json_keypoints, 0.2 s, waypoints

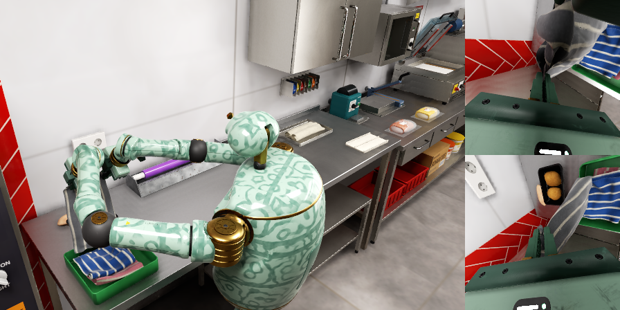R 603 19 356, 67 -9 -74, -69 32 -66, 8. L 654 124 358, 63 -18 -76, -69 31 -65, 4. Base. Camera -272 945 1105, 33 -81 -48, -92 -39 3
{"right": {"points": [523.5, 30.0, 444.5, 613.1, 14.3, 365.0, 593.7, 23.3, 346.4]}, "left": {"points": [578.7, 145.8, 448.6, 645.8, 128.1, 350.0, 662.4, 120.7, 365.5]}, "base": [0.0, 0.0, 0.000]}

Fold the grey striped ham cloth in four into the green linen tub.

{"right": {"points": [522.8, 30.9, 432.7, 609.8, 16.5, 350.3, 592.7, 24.4, 334.5]}, "left": {"points": [577.4, 146.8, 436.0, 642.7, 130.3, 335.9, 660.8, 122.1, 352.4]}, "base": [-0.1, 0.0, 0.001]}
